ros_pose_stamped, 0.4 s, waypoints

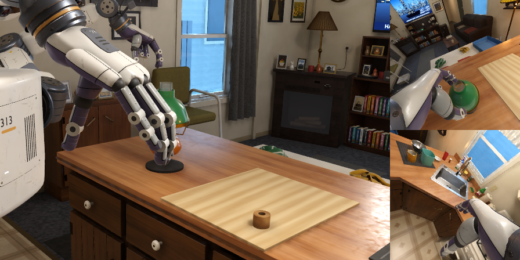R 458 -335 1294, 0 0 -100, 100 0 0, 96, tips 15 -12 123, 21 106 124, 4 106 125, -13 107 122, -28 104 102. L 219 635 1276, 27 -19 -94, -59 -80 -1, 70, tips 15 -4 124, 24 -90 126, 6 -90 126, -10 -40 66, -22 -39 59. Base. Camera 636 -831 1449, -17 95 -25, 98 18 3
right_pose: {position: {x: 0.4584, y: -0.3349, z: 1.2938}, orientation: {x: 0.707, y: 0.707, z: 0.001, w: 0.000}}
right_gripper: {position: 0.0960}
right_thumb: {thumb_x: 0.0149, thumb_y: -0.0120, thumb_z: 0.1231}
right_index: {index_x: 0.0211, index_y: 0.1056, index_z: 0.1242}
right_middle: {middle_x: 0.0039, middle_y: 0.1063, middle_z: 0.1253}
right_ring: {ring_x: -0.0125, ring_y: 0.1067, ring_z: 0.1216}
right_little: {little_x: -0.0281, little_y: 0.1044, little_z: 0.1022}
left_pose: {position: {x: 0.2190, y: 0.6352, z: 1.2757}, orientation: {x: 0.936, y: -0.309, z: 0.159, w: 0.049}}
left_gripper: {position: 0.0702}
left_thumb: {thumb_x: 0.0149, thumb_y: -0.0044, thumb_z: 0.1244}
left_index: {index_x: 0.0240, index_y: -0.0895, index_z: 0.1257}
left_middle: {middle_x: 0.0061, middle_y: -0.0897, middle_z: 0.1256}
left_ring: {ring_x: -0.0099, ring_y: -0.0404, ring_z: 0.0655}
left_little: {little_x: -0.0216, little_y: -0.0392, little_z: 0.0591}
base: {forward: 0.0000, left: 0.0000, turn_left: 0.000}

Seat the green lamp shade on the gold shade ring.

right_pose: {position: {x: 0.4591, y: -0.3346, z: 1.2936}, orientation: {x: 0.707, y: 0.707, z: 0.000, w: 0.000}}
left_pose: {position: {x: 0.2166, y: 0.6283, z: 1.2773}, orientation: {x: 0.936, y: -0.310, z: 0.158, w: 0.053}}
left_gripper: {position: 0.0701}
left_thumb: {thumb_x: 0.0148, thumb_y: -0.0038, thumb_z: 0.1246}
left_index: {index_x: 0.0240, index_y: -0.0894, index_z: 0.1257}
left_ring: {ring_x: -0.0099, ring_y: -0.0404, ring_z: 0.0657}
left_little: {little_x: -0.0215, little_y: -0.0393, little_z: 0.0589}
base: {forward: -0.0002, left: 0.0000, turn_left: 0.000}
